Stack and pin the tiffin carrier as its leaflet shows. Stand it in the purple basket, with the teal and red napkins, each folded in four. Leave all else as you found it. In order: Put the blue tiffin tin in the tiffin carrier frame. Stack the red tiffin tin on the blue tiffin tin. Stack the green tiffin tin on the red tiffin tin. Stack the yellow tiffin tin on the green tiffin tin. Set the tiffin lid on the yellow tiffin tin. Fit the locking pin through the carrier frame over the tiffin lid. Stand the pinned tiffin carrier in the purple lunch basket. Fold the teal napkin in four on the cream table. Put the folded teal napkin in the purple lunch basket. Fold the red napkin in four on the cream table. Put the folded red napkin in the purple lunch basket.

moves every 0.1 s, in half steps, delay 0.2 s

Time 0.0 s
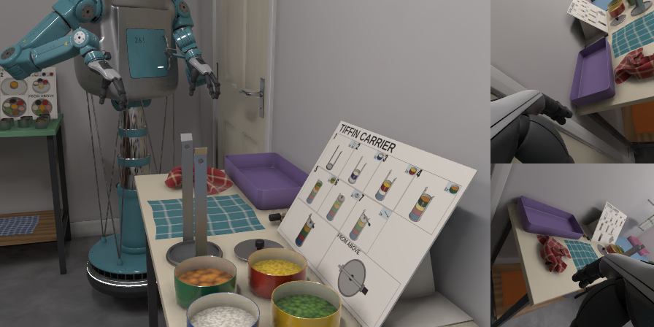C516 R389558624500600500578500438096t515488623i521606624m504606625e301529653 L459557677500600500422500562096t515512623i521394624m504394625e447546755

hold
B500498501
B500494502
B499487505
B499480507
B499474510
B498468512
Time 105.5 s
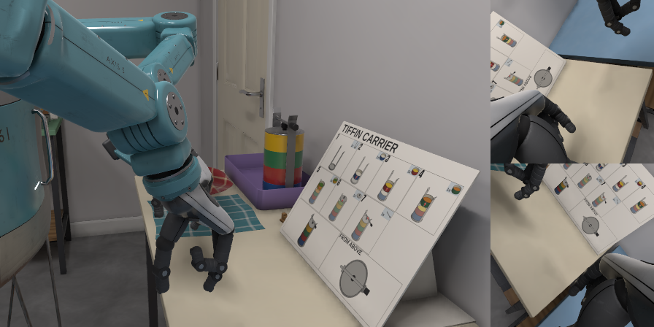C516 R478578378478597487583526550032t515514624i515579625m506544574e440493313 L467578431474597504405474515031t515485624i515421625m506456574e458504504

B495546506
B494552506
B494558507
B494562507
B493564508
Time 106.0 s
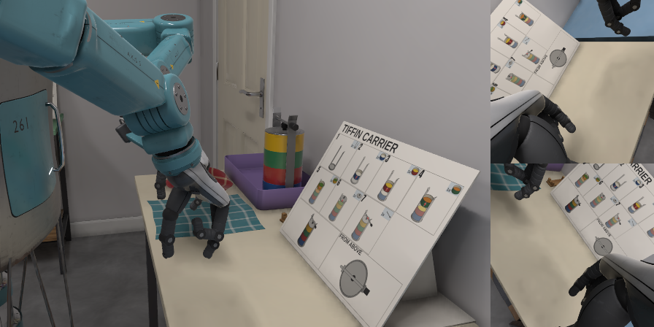C516 R475578406478597487582526551032t515514624i515579625m506544574e439493344 L464578460474597504404474513031t515485624i515421625m506456574e452504536

B493566508
B493566508
B493565508
B494563508
B494560507
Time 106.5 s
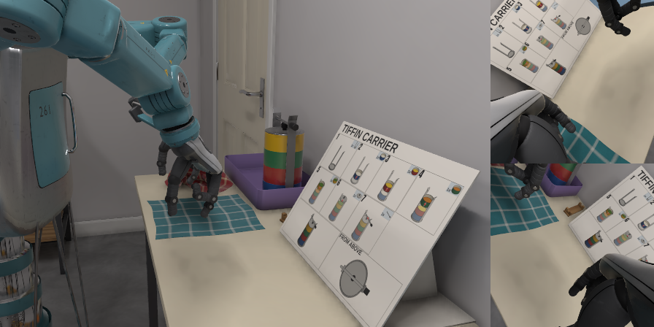C516 R472578442479597486580526554032t515514624i515579625m506544574e437493375 L458578496474597503404474510031t515485624i515421625m506456574e446504568

B494556506
B495550506
B496543506
B496536505
B497528503
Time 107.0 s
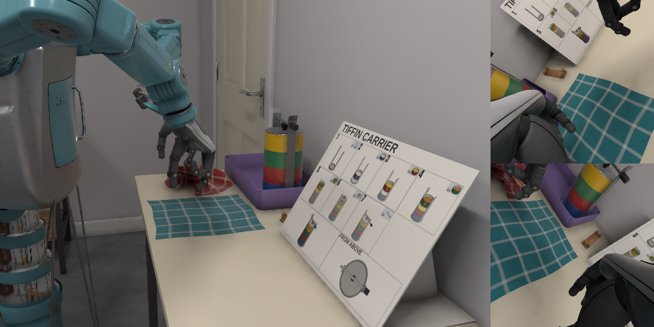C516 R467578478479597485579526556032t515514624i515579625m506544574e434493410 L452578531474597502404474507031t515485624i515421625m506456574e438504602

B498520502
B499511501
hold
hold
R510520502503504496500e504522500 L511518503500498496500e500502500 B500500500
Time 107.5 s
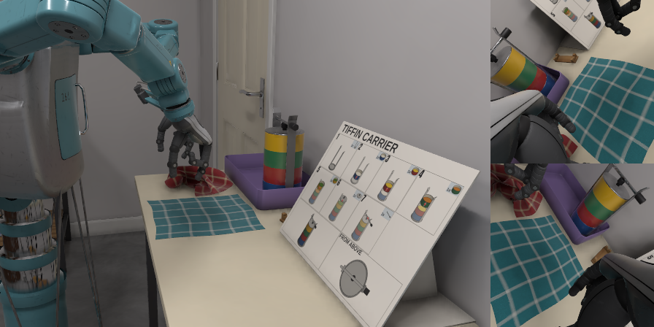C516 R464578493479597485578526557032t515514624i515579625m506544574e432493425 L449578546474597502404474506031t515485624i515421625m506456574e434504617

R521540509504508491500e510548497 L522540511499494489500t500501500e500524500
R533562516509512486500e511576499 L534562518501490484500
R542576516511514483500i500501500e512582505 L544576520501488481500i500499500
R546584514512516480500e514576513 L546582519500488478500
R545584517512516480500 L545582521500488478500
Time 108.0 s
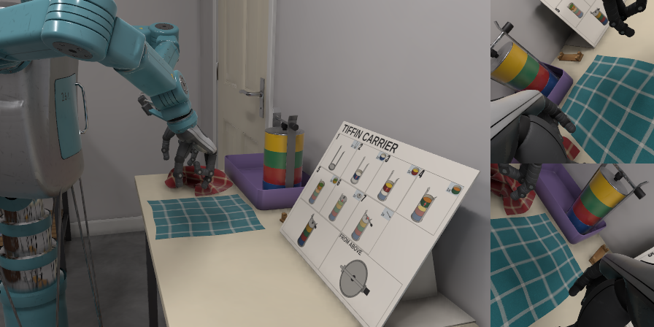C516 R469586495484598489582520553032t515514624i515579625m506544574e434502425 L454586548481598501402481502032t515485624i515421625m506456574e434509617

R535572515510514484500 L539572518500488482500
R526558511507510487500 L529558512500492487500
R516546505504506491500 L514546506500496491500
R508538503 L506536503e499522489
R503532501 L503530501501498497500e499514489
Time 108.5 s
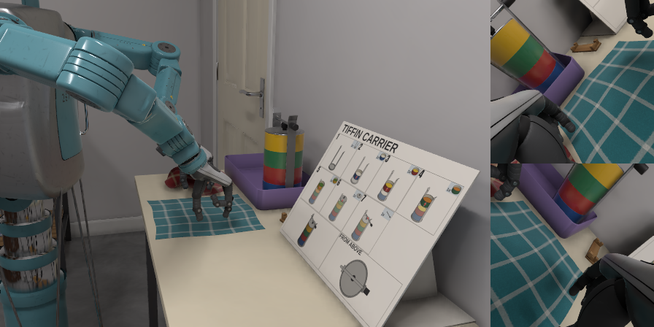C516 R479606499497600499590503543032t515514624i515580625m506544574e437520429 L465606552497600500400497492032t515486624i515420625m506456574e433523616

R500526500 L500526500e498516492
R500516500 L498516501e498510496
R497510499
Rt500503500i500497500 L500506500t500496500i500504500
Rt501511499i501489499m500500498 Lt501489499i501511499m500500498
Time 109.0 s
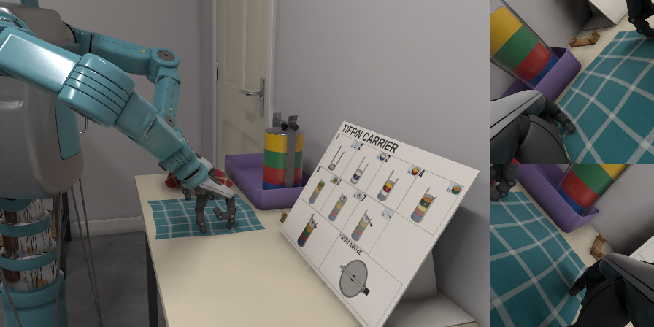C516 R481612500500600500591500542032t515514624i515579625m506544574e437526431 L466612553500600500400500491032t515486624i515420625m506456574e433528614

Rt501519497i502482497m500500497 Lt502481497i502518497m500500497
Rt501519497i502482497m500500497 Lt502481497i502519497m500500497
Rt501516497i501486497m500500497 Lt501486497m500500497
Rt500506500i500496500m500500497 Lt500496500i500504500m500500497
Rt500500501i500500501m500500498 Lt499501501i499499501m500500498
